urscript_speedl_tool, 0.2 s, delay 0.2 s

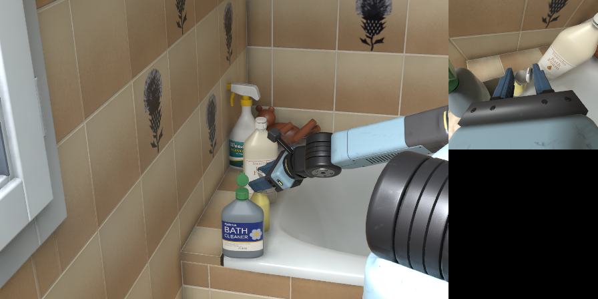R 65 764 1467, -60 55 59, 48 -34 81, 40. Camera 909, -1 42 91, 100 3 0

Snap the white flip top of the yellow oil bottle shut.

speedl(in_tool([0.013, -0.004, -0.025, -0.10, -0.11, -0.22]), a=5)
rq_move(146)
